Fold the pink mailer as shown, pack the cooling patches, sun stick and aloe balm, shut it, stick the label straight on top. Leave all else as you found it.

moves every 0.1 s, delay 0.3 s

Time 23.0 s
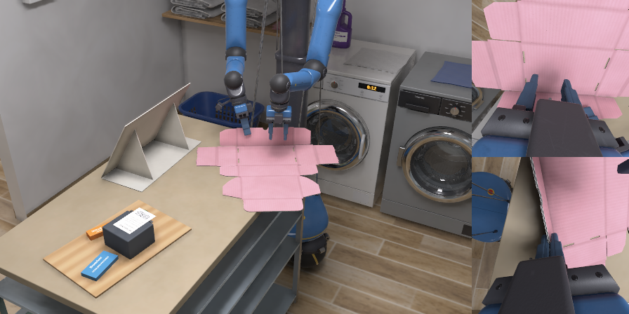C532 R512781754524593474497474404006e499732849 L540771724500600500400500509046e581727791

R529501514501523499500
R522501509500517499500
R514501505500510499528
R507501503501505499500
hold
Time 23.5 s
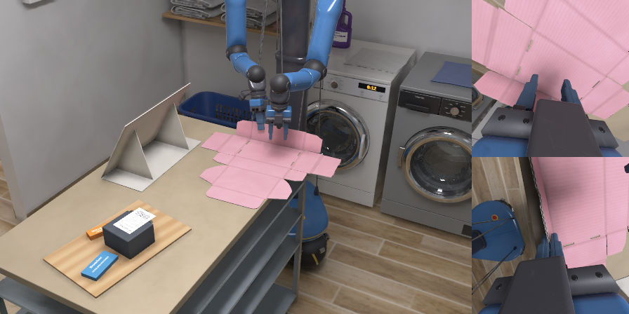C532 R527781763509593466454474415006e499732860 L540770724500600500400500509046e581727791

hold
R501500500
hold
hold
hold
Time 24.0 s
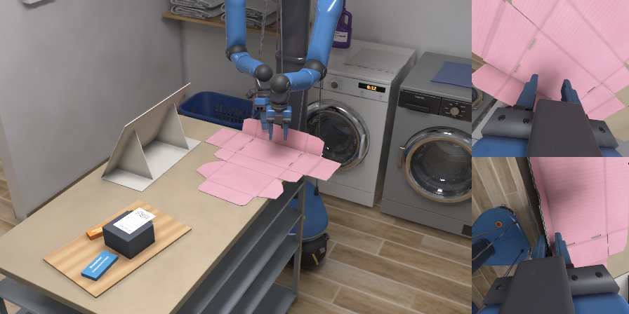C532 R531782765506594465445474420026e499732860 L540771724500600500400500509046e581727791

hold
hold
R500499501
R500499502
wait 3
R502487503500500500507 L506498502497498502500
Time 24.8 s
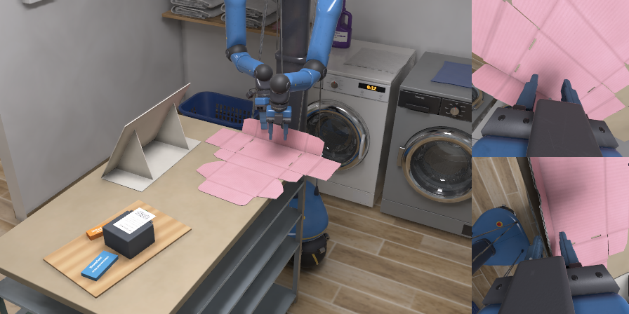C532 R531781765507594465445474420034e499732860 L540771724500600500400500509046e581727791

R503474506500503499512 L512495503494496504500
R500470508500516497500 L518493505495493504500
R495472509500529494500 L521493506496491503500
R490479507500537491500 L522494506498491502500
R488488504500540490500 L522495505499491502500
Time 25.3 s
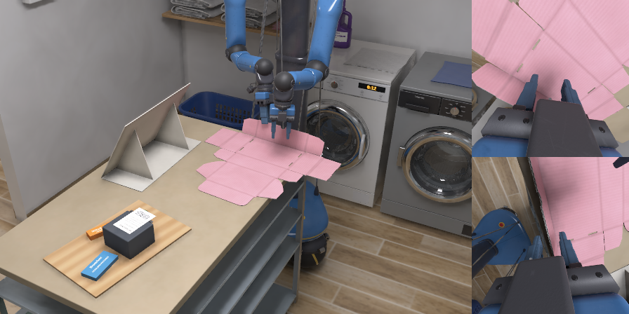C532 R532774767506593465441475423034e499732861 L543769725496600495400497504046e584728795

R487493503500542490500 L522496505500491501500
R487494504501542491500 L522496505500490501500
R488495505501542491500 L523496505500490501500
R488496505500542490500 L523496505500490501500
R488497505500542490500 L522495505499489501500
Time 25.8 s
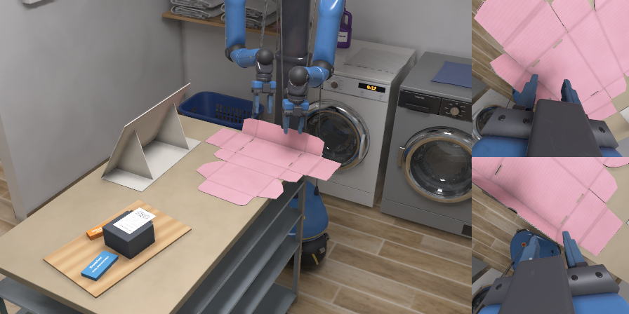C532 R526765770496593464402490484046e498732862 L556766728494599491401492487046e591731803

R488498505500542491500 L522496505499488501500
R488500505500542491500 L523497505500486502500
R488502505500542490500 L523499504500485502500
R489504506500542490500 L522501503499484502500
R489505506500542490500 L521502502499482503500
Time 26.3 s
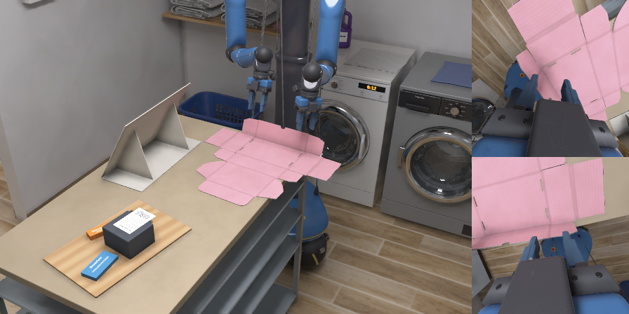C532 R519764773487595472421507560046e499732860 L568764731493599488407489466046e595732809

R489506506500542490500 L518504500499481503500
R489506505500541491500 L514506499500481503500
R490507505501541491500 L511508498500481503500
R490508505500541490500 L508509497499481503500
R492507504500534492500 L505509497499484502500
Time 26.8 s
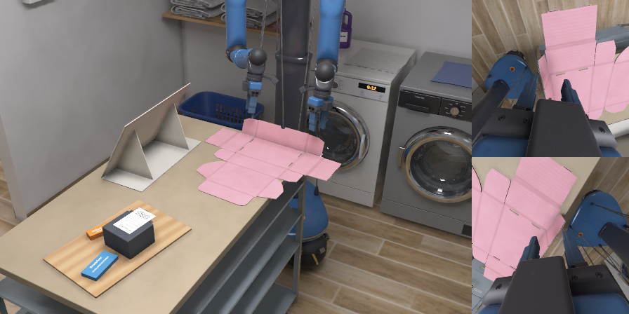C532 R513766776488598483491516598046e499732859 L580765732492598485424484437046e597732815

R494505504500525495500 L503506497499488502500
R497502502500513497500 L502503498
R500501501500504499500
R500500500 L500500501500500500500
hold
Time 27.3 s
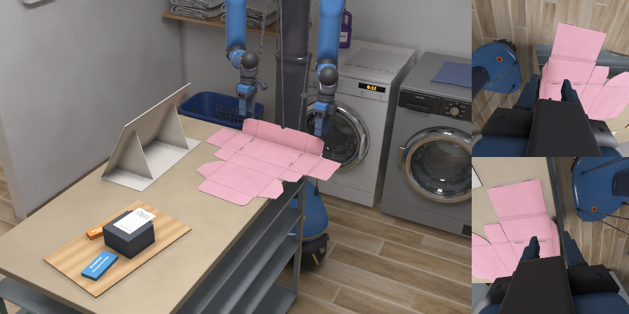C532 R508770778493599490552512584046e499732860 L583769730492598481447480418046e598732818

R500501500 L501501500501500499500
R501509503502500498500 L503511501507500497500
R501518506505500497494 L505521502513500496494
R499522504506500497500 L504523499512500496500
R496521499505500496474 L501521495508500496474
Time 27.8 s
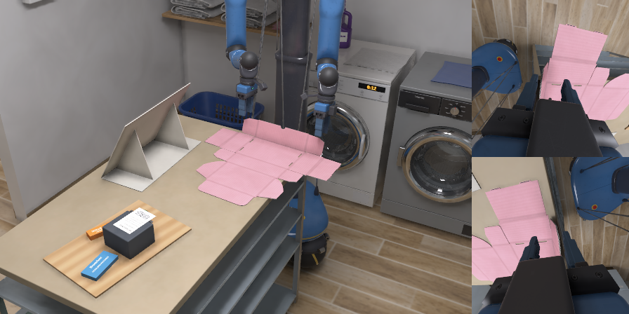C532 R508771778494599490554511584046e499732860 L583770731493598483447482417046e598732818

R495513495504500497500 L498513493504500497500
R495505493503500499461 L496505493502500498460
R495501493501500499500 L495501494501500499460
R496500494 L496500495500500500460
L498499497500500500460
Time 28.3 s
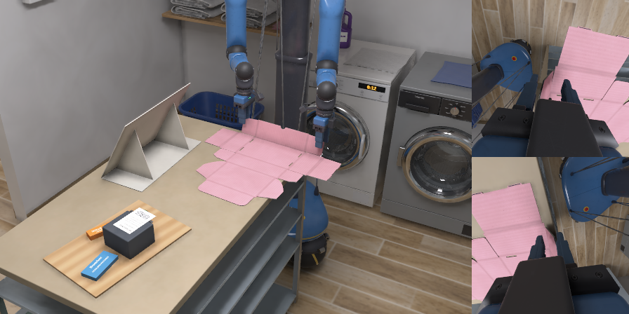C532 R507780778500600500554500584018e499732858 L584781729500600499446499416046e596732808

R499501499500498500500 L499499498500502500472
R498501496500492501500 L497500496499508500500
R496502492501484502500 L494500492499516499500
R494502486501472503500 L488499489498527498500
R494502480502463505500 L483499486496537497500
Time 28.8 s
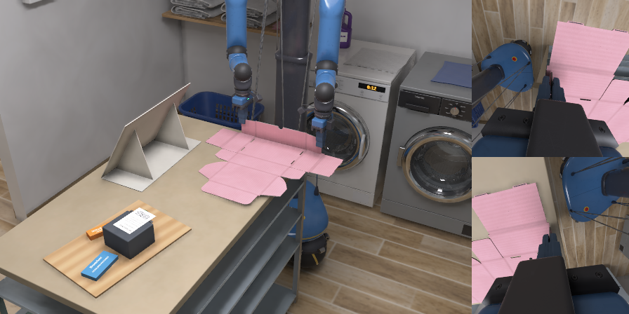C532 R505780776500600500552500585002e499732855 L583781727500600500444500417007e596731805

R497502476501457507500 L478500487495543497500
R501502474500455507500 L475500490494545498500
R506502475499454507500 L474499495494546499500
R510502476497453507500 L473499500494547500500
R515502478496453507500 L473499504494548501500
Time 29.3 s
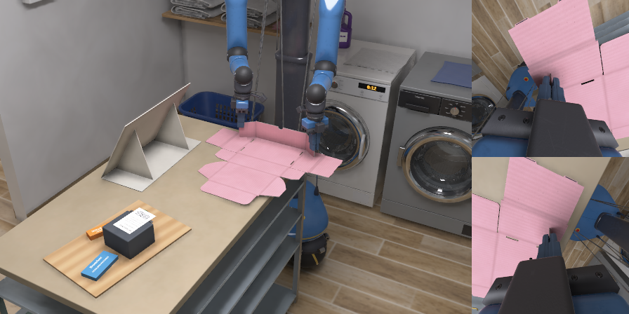C532 R503780766494600499491501600002e500731847 L574781720503600492406500467006e594731801

R519503480495453506500 L474499508494548502500
R522504484496452504500 L476499513496547503500
R524504488498452502500 L479499516499547502500
R526505493499453501500 L483500520500547501500
R527505497499453501500 L487499522500547500500
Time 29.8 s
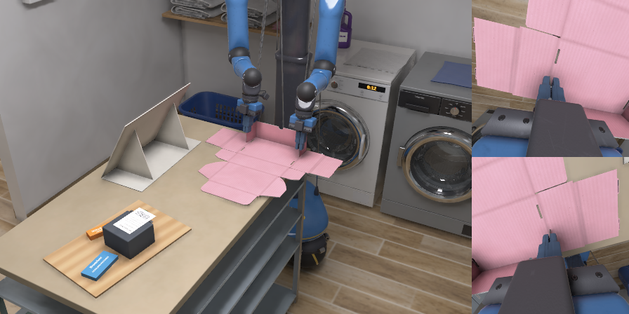C532 R511779754492598485416501554002e502730841 L560781722490598484416500554006e593731805

R525505502499455500500 L491499523500545500500
R523505506499458500500 L495498522500542501500
R519505508499463500500 L500499520500536501500
R515505509499469499500 L502499516501530500500
R510505507499479499500 L503498510501520500500
